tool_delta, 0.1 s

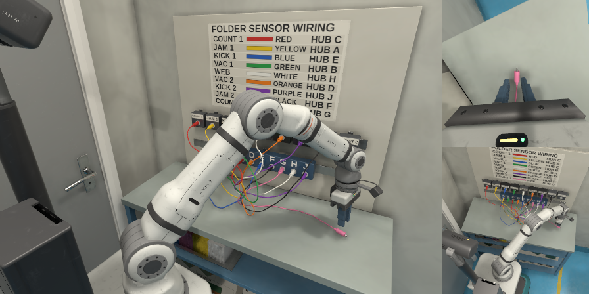R 381 612 716, 6 100 -5, -72 1 -69, 24. Base. Camera 671, -1 43 90, 100 3 0

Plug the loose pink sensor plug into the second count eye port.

R492502505499498506500 B500500500
